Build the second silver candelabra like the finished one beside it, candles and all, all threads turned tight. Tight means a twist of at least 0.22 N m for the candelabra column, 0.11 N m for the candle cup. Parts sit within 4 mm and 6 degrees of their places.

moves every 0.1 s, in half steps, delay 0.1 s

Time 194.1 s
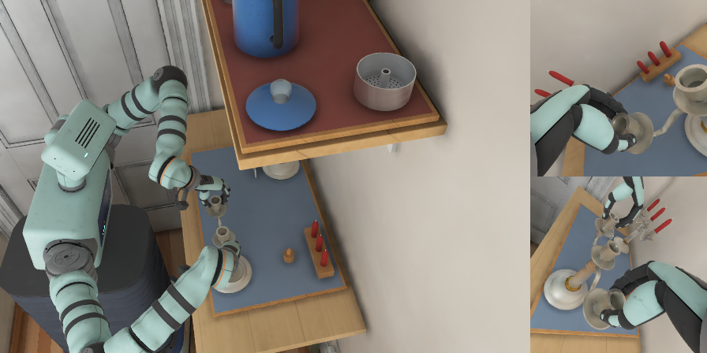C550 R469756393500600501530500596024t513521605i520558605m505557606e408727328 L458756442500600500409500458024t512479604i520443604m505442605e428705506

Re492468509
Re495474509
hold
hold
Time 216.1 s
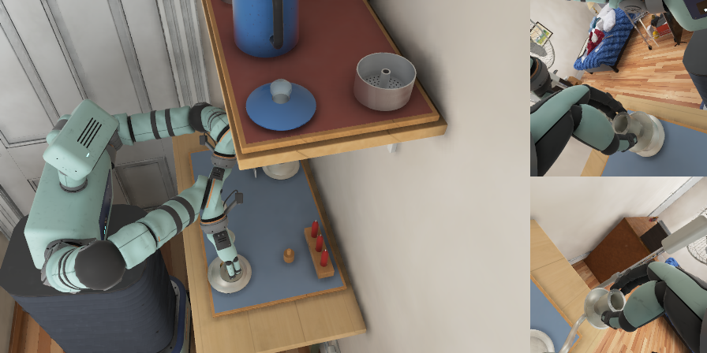C550 R469756394499600500536500407029t511520604i520561605m505561605e412694360 L458756443500600500532500595028t514480604i520439606m505439605e443751521

R496496502500408500500t500497500m500503500 L496496502501406499500t500504500i499496500m500496500e489482547
R496496499500398500500 L496498499500398500500m500498500
R497498497501396499500t501498500 L497498500499396501500
R499498499501396499500t501498500i500501500 L497496500500396500500i500499500e485426510
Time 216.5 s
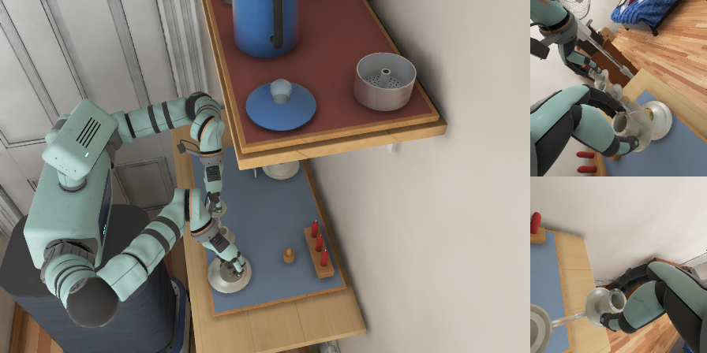C550 R469756394500600500587500451034t511517604i520563605m505564605e408708339 L457756443500600501463499593036t513484604i519436606m505436605e440742530

R497498500500396500500t501498500 L497496500500396500500t499501501
R497498500500394500500 L497496500499394499500
R497496500501396501500t500504501i499495500m500495500 L497496500499394499500t499495500i501506499m500505500
R500496500501396501500 L497496500499394501500i500506500
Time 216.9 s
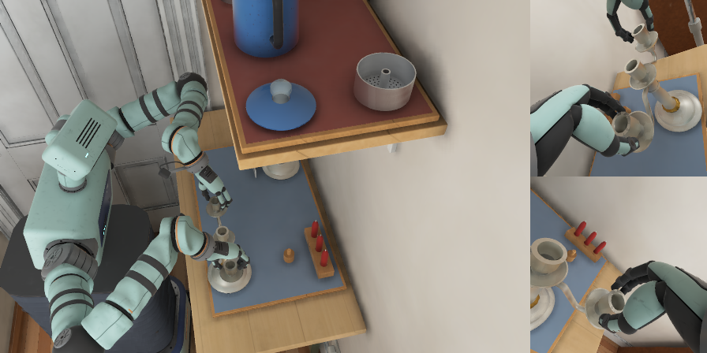C550 R469756394500600499596500529036t512515604i520564605m505564605e401720328 L457756443500600500407500538037t513485605i520435606m505436605e435720524

R501496501503420500500m500495500 L499496501500420500500t500495500m500505500e473428438
R500496503504464498500t500505500i500496500m500499500 L499496501499464499500t500496500i500505500m500505500
R499498504500516500500t501503499i500499500m500499499e497490503 L497496503499516499500t501500500i500501500m500501500
R497496506499564501500t501506499i500497500m500497499 L496496504500566500500t501496499i500502499m500502499
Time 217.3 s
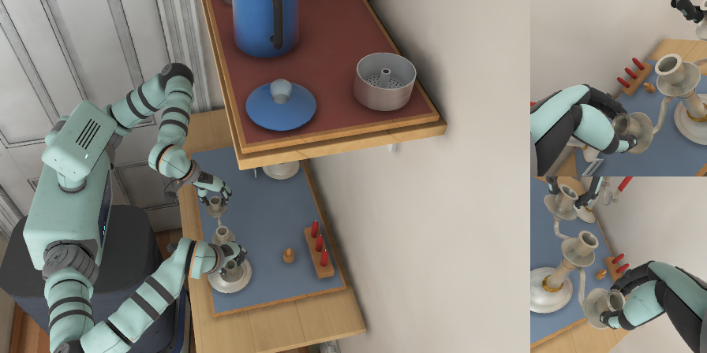C550 R469756393500600500575500566027t512520605i520559605m505560605e400721327 L458756442500600500400500495027t512481605i520442606m505441606e432712518

R496496507500592500500t501510497i499496499m500495498 L496498504499594501500t501491498i500503499m500503499
R496496504500602500500 L497498506499602501500t500490498i499505499m500505498
R497496503500604500500t501510498i500495499m500493499 L497498503500604500500i499506499e526614536
R497496503499604499500 L499498501500604500500t499491498i499507499m500506498
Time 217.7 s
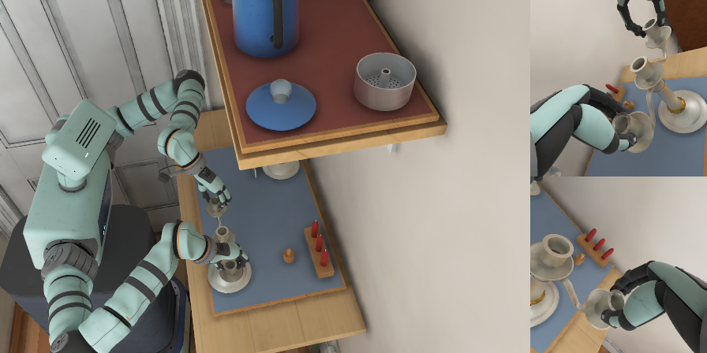C550 R469756394499600500600501503025t512522604i520558605m505560605e404714332 L457756443500600500420499560025t514479604i520440605m505441605e439734530

R497496503499606499500 L497498503499606501500
R497496503497606500500i499495499e539428592 L497498503499606501500
R497496503497604500500t501505499i499498499m500497499 L497496503499606499500t500496499i500504499m500503499
R496496502497604500500t500500499i500501500m500501500 L497498503499604499500t501500500i500500499m500501500e516534446
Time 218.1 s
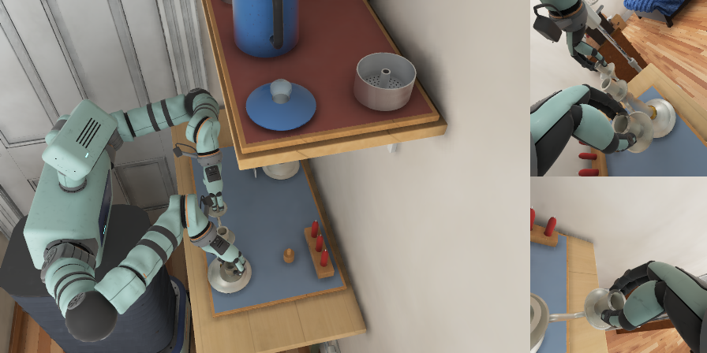C550 R469756394500600500572500430024t512521604i520558605m506559606e411700351 L458756443499600501489499599025t513479604i520441606m505441605e442749526

R496496502499580501500t500499500 L497498500500580500500t501501500i500499500m500499500
R496496504500536500500t500499500i500502500m500502500 Lt501502500i500498500m500499500
R494496503499484499500t500498500i500502500m500502500 L496496502501482499500t500502500i500498500m500498500
R494496500500436500500t500497500i500503500m500502500 L494496503501434499500t500503500i500498500m500497500
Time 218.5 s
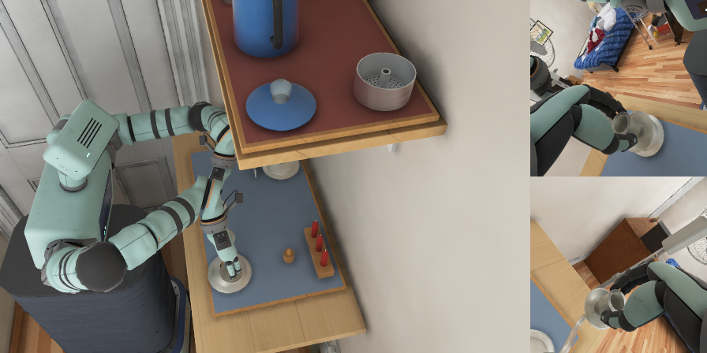C550 R469756394500600500536500407029t512520604i521560605m506562606e413694360 L458756443499600500531500595029t513480604i520439605m505440605e443750521

R494496500500408500500t500495500i500505500m500504499 L496496502500406500500t500504500i500497500m500496500e487484548
R497496500500398500500m500503499 L497496500499398499500
R499498499500396500500t500497500m500501500 L497498500499396499500t500503500
R499498499500396500500i499500500 L497498500500396500500e486430509
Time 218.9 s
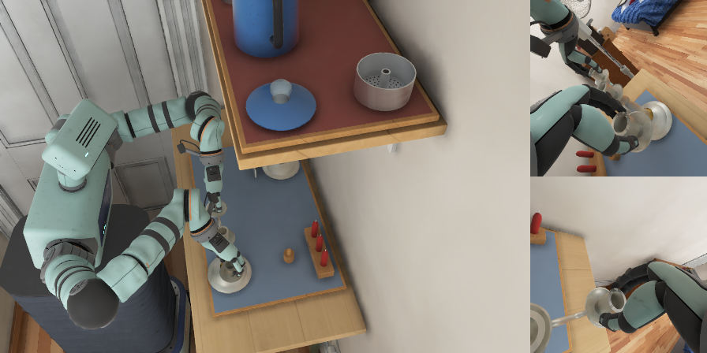C550 R469756394500600500587500451037t512516604i521565605m506565605e408708339 L457756443500600501462499593036t513484604i520436605m505436605e440741531

R499498499500396500500 L497496500500396500500
R499498499503396500500t501499500 L497496500500396500500
R497496500503396500500t501505500i500495500m500494500 L497496500497396500500t500495500i500505500m500505500
R497496500501396501500 L497496500499396499500
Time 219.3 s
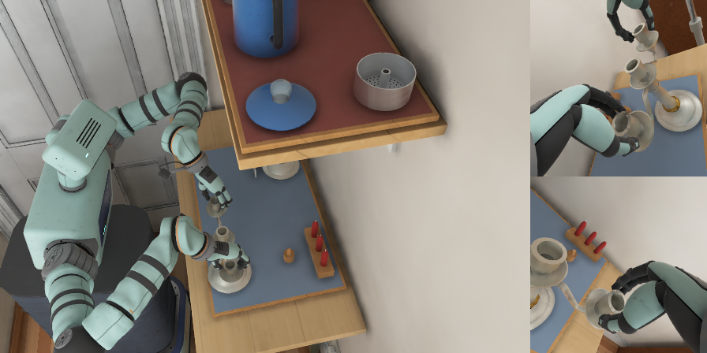C550 R469756394500600499596500529037t512515604i520565605m506565606e401720328 L457757443499600501407499538037t513485604i520436605m505435605e435720524

R499496501503420500500i500495500m500494500 L499496501500420500500i500505500m500505500
Rt500503500i500495500m500499499 L499496501500464500500t499496500i500505500m500505500
R500496506500516500500t500503500i501500500 L497496503500516500500
R497496506499564501500e500482508 L496496504500564500500t500499500i500501500m500501500e534574551
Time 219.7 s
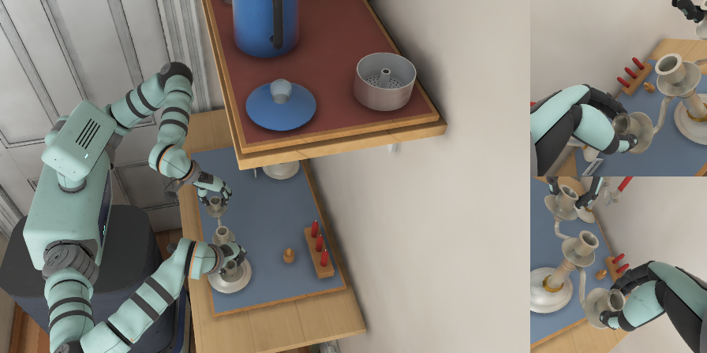C550 R469756393500600500575500566028t513519604i520560606m506560605e400722327 L458756442500600500400500495027t513481604i520442606m505441606e431711518

R496496507500592500500t500502500i500498500m500497500 L496498504499594501500t501495499i499502499m500502499
R497496506500602500500t501505499i499495499m500495499 L497498506499604501500t501491498i499505499m500505498
R499496501499604499500t501509498i499493499m499493499 L497498503499604499500
R497496500499606499500i499495499m499493498e541440561 L499496501499604499500t500491498i499508498m500507498
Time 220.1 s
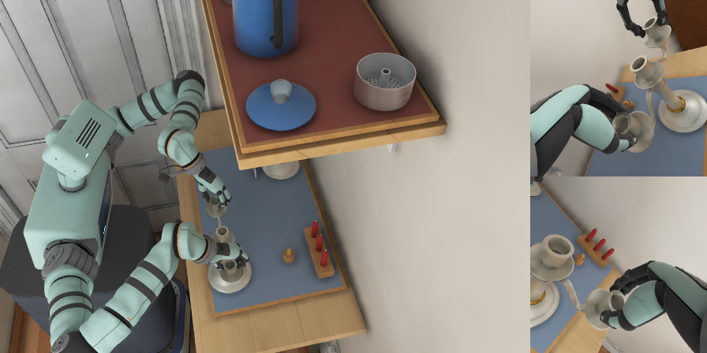C550 R469757394499600500600501503026t513520604i520558605m506560605e404715332 L457756443499600501420499561025t514479604i520441606m505441605e438733530

R496496502499606499500t501510498i499495499m500493498 L497496503499606501500
R497496503499606499500 L497498503499606501500e518576475
R497496503497606500500t500505499i500497499m500497499 L496498502500606500500t500496499i499504499m500503499
R496496502497604500500t500499500i501500500m499500500 L496496502500606500500t499500500i500500501m500499500
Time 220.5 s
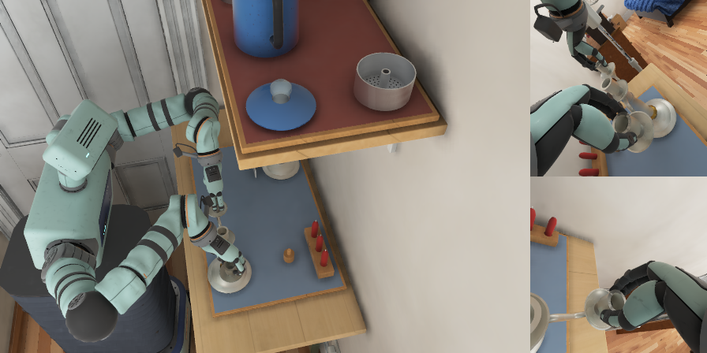C550 R469757394500600501572501430025t513521604i520557605m506559605e412700351 L458756443499600501488499599024t514479604i520441605m505442605e442749526

R494494503497580500500i500501500m499501500 L496496502499580499500t499501500i500499500
Rt500498500i499502500m500502500 L497496503499534499500t498502500i500499500m500498500
R496496502500484500500t500498500i499502500m500502500 L496498502500484500500t499502500i500498500m500498500
R494496500500436500500t500497500i499502500m500502500 L494498500501436499500t500503500i500498500m500498500e492500534
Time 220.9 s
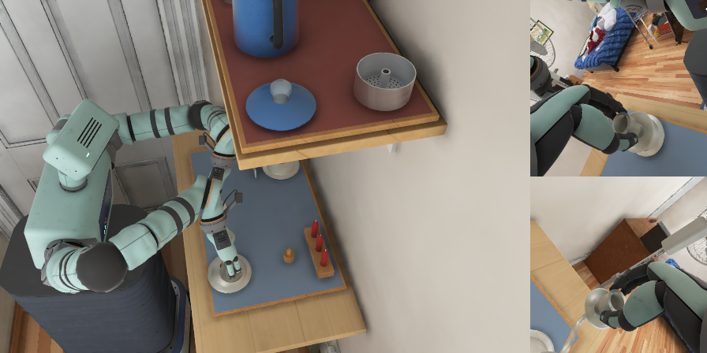C550 R469756394500600500536500407029t513519604i520560605m505562606e413695359 L458756443499600500531500595029t514480604i520439606m505439606e443750522

R494496500500408500500t500496500i500505500m500504500 L496496502501406499500t500505500i500495499m500496499
R497498500500398500500t500496500i500505500 L497496500500396500500t499504500i500497499
R499498499500396500500m501501500 L497498500500396500500t499503500e485444527
R499498499501396499500i500501500 L497498500500396500500t499502500
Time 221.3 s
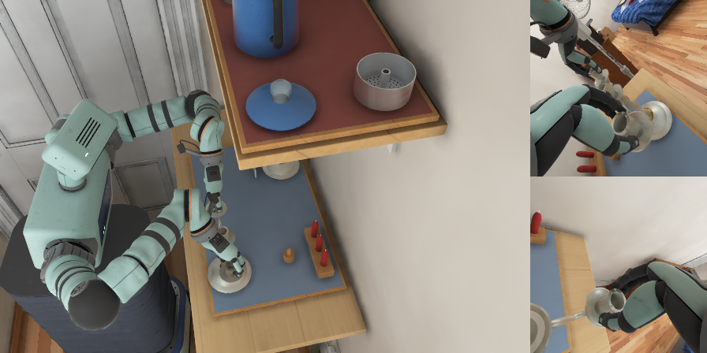C550 R469756394499600499587500451037t513515604i520565605m505565606e409709339 L457756443500600501462499593037t514484604i520435605m505436605e440741530

R499498499503396500500i500499500 L499496499497396500500
R497496500501396501500 L497494500499394499500
R497496500500396500500t500505500i500495500m500494500 L496496502500396500500t500495500i500504500m501504500e476400444
R497498500503396500500i500495500 L497496500500396500500
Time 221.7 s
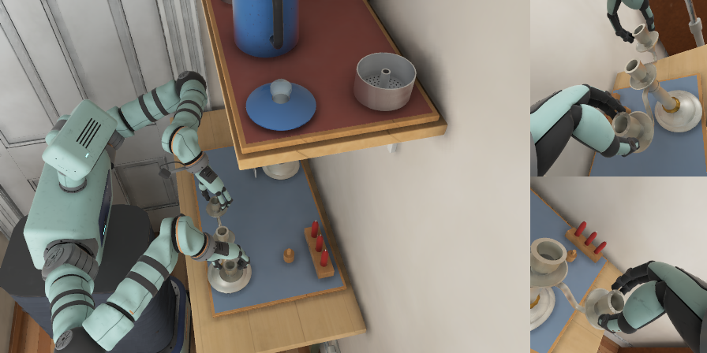C550 R469756394499600499596501529037t513515604i520565605m506564606e401720328 L457756443500600500407500537038t513486604i520435605m505435605e435719524

R501496501503420500500i500495500m500494500 L499496501499418499500i500504500
R501496501503462500500t500504500i500495500m500500499 L499496501499460499500t500496500i500504500m500504500
Rt500503500i500496500 Lt500496500i500504500m500504500
R497496506500498500500t500499500i500499500m500499500 L497496506t500499500i500504500m500504500
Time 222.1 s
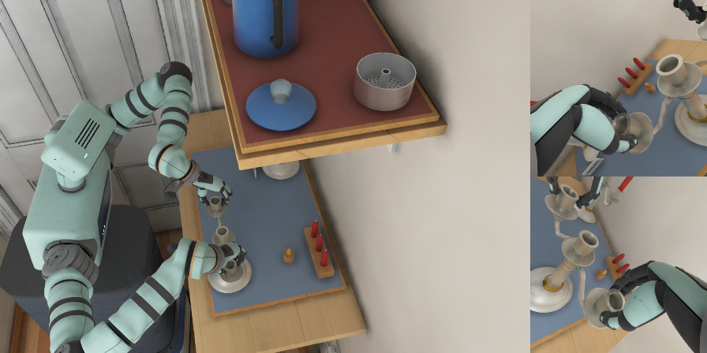C550 R469756393500600500573500569028t513519604i520559606m506560605e401723326 L458756442500600500400500491028t513481604i520441605m506440605e430708516

Rt500503499i499498499m500496499 Li499500500m499500500
Rt501509498i499497499m499494499 Lt499494499i499501500m500501500
R497498503500524500500t501511498i499495499m499494499 L496498502500524500500t500490498i499503499m500503499
R496498504499568501500 L496498502501568501500t500489498i499505499
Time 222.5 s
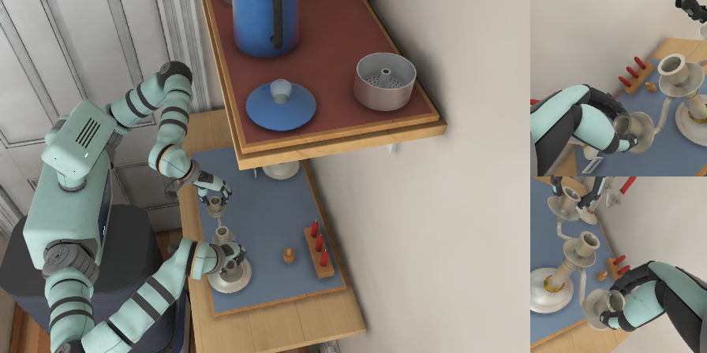C550 R469756394500600500574500567026t513520604i520558605m505558605e400723326 L457756442500600500400500494027t513480604i520441605m505441605e431710518

R496496504499596501500i500494499m500494498e509472517 L499498504500596500500t500490498i500506499m500506499e540608568
R499496504499604499500m500493498 L499498507497604500500t498491498i500507499m500506498
R497496503499606499500 L499498504499606501500
R496496502499606499500i499496499 L497498500500606500500e522604518
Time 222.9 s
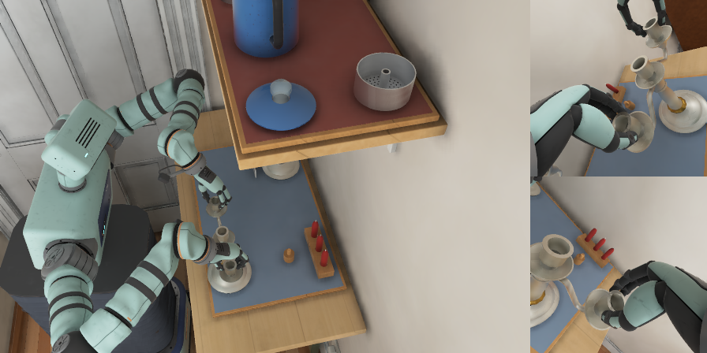C550 R469756394499600500600501503024t511521604i520556605m505559605e405715332 L458756443499600500420500560024t516478604i520440606m505442605e438733530

R496496499499606499500e543434577 L496498499500606500500
R497496500499606499500t505509498 L496498502500606500500t495493498m500503499
R496496502497606500500t503505499i499498499m500496499 L496498502499606499500t498496499i499503499m500501500
R494496503499606501500t500501500i500499500m500501500 L496496502499606499500t501500500i500499500m501500500e516534446
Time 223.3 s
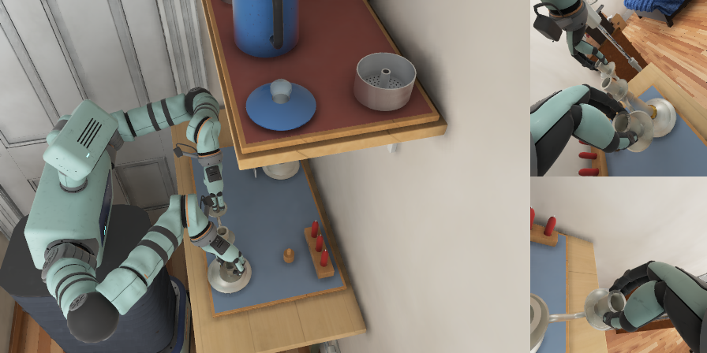C550 R469757394500600500571501430024t510520604i520556605m505559605e412700350 L458756443499600501489499599025t515478604i521441606m505441605e442748526

R497494503499580499500t499499500i500501500m500501500 L497496503500582500500t500501500i500498500m501500500
R497496503499536499500t500498500i500502500m500501500 L496498502500538500500t501502500i500498500m500500499
R496496502500486500500t500497500i500503500m500501500 L496498502501486499500t500503500i500497500m500499499
R494496500500442500500t500497500i500503500m500502499 L496496502501440499500t500503500i500497500m500498500
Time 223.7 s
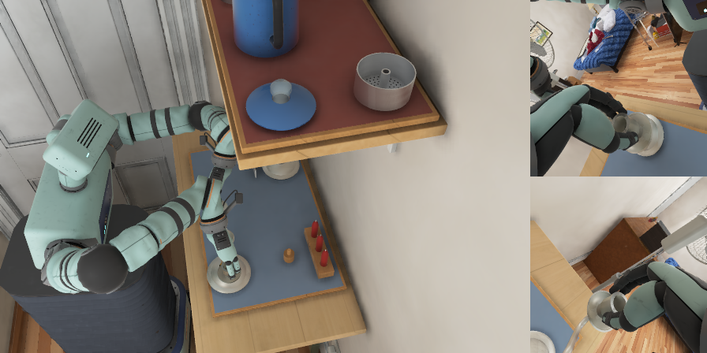C550 R469757394500600500535500406028t510519604i520558605m506562606e413695359 L458757443499600500533500595028t516480604i520439605m505439605e443750521

R494496500500416500500t501495500i500506500m500505499 L496496502500414500500t499505500i500496500m500495500
R497498500500406500500t502496500m500504499 L497496500500406500500t498505500i500498500m500495500e487472543
R499498501500404500500m500501500 L497498500500404500500
R499498499500406500500t502499500 L497498500500404500500t498502500m500500501
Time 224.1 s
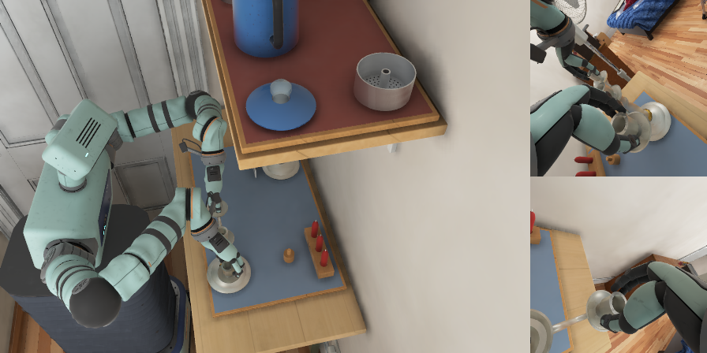C550 R469756394500600500584500446037t511515604i520563605m506566605e410708341 L457757443499600501469499595038t514485604i520435606m505434605e440742530

R499498499501404499500 L497496500499404499500m500502500e483424500
R496496499503404500500 L497496500499404499500m500502500
R497496500501404501500t501505500i500495500m500495500 L497496500500404500500t499495500i500506500m500505500
R499498501500404500500 L497496500500404500500m500505500e477410445
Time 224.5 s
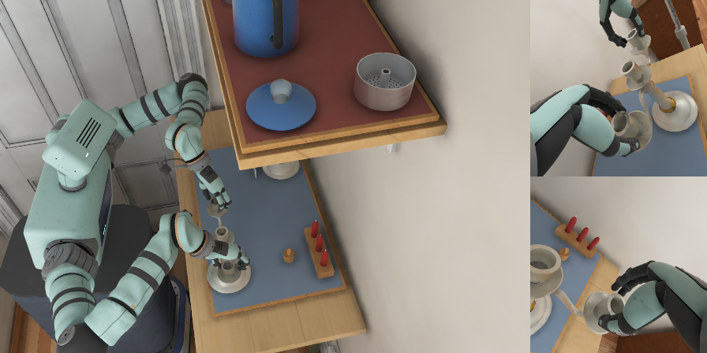C550 R468756394500600499599500516037t512514604i520564605m506564605e402720328 L457757443500600500413500549038t513486605i520435606m505435605e435722527

R500498500501428499500m500495500 L499496501499426499500t500495500i500506500m500505500
R501496501t500499500i500496500m500495500 Lt500496500i499501500m500501500
R500496506501516501500t499502500i499500500m500499500 L497498506499516501500t500496500m500499500
R499496507501558501500t500507499i499499500m500499499 L497498506500560503500t500498499i499503499m500502499
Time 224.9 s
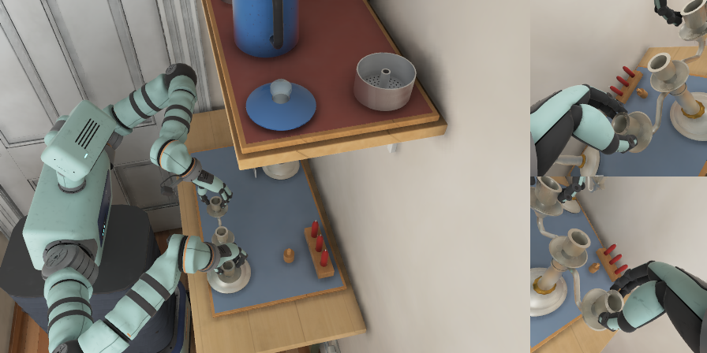C550 R469756393501600500585500552030t513516604i520558605m506558605e400722327 L457756442500600500401500512028t513480605i520440606m505439605e433716522

R497498509501584501500t500512498i499497499m500498498e519470524 L497498506500586500500t500495499i499506499m500504499
R497496506500594500500 L499496504499592499500t501492497i499508498m500506498
R499496504500596500500t502511498i500496499m500496499 L497496503500594500500t501492498m500505499e522600526
R497496503500596500500 L497498503500596500500t500492498i500509498
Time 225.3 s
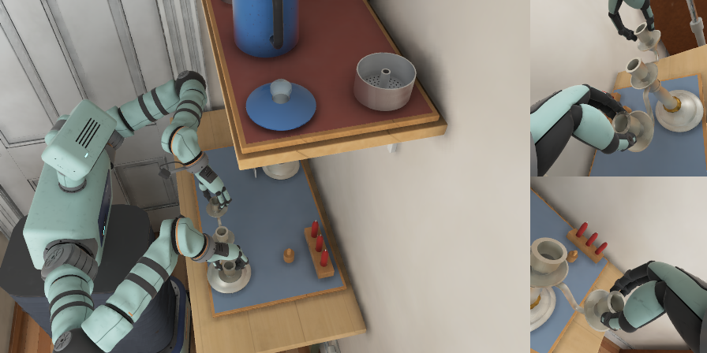C550 R469757394500600500600500492025t511519604i520557605m506558604e406714334 L458756443500600500427500569025t514478604i520440605m505441605e438735531

R499496501497596500500m499494499 L497498500500596500500t497492498
R497496503497598500500 L496496502500596500500
R497496503499598499500t501505499i500499500m500497499 L497496503500598500500t498496499i499503499m500502499
R496494502499596499500t499500500i500501500m501500500 L497498503500598500500t501500500i499499500m500501500e516530449
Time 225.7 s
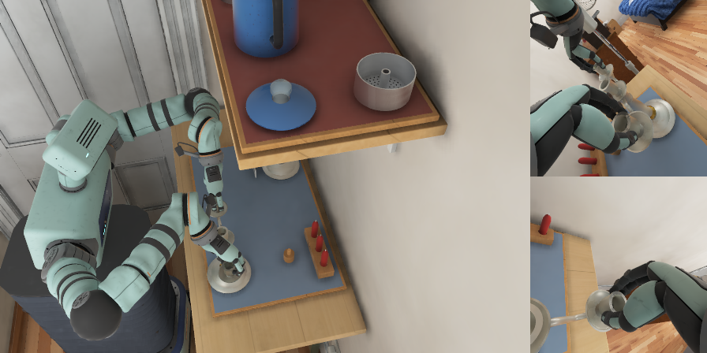C550 R469757394499600501569501427024t511520604i520555604m505559605e413701351 L458756443500600501492499600024t516478604i521442605m505441605e442747526

R497494500497574500500t499498500i500502500m500501500e513454582 L499498501499574499500t500501500i499496501m500500499
R497496500499534499500t499497500i500503500m500501499 L497498500499534499500t499502500i500495501m500499500
R496496502500508500500t500497500i500503500m500501499 L496496499t498503500i500496500m500498500
Rt500496500i500503500m500502499 Lt499503500i500496500m500497500
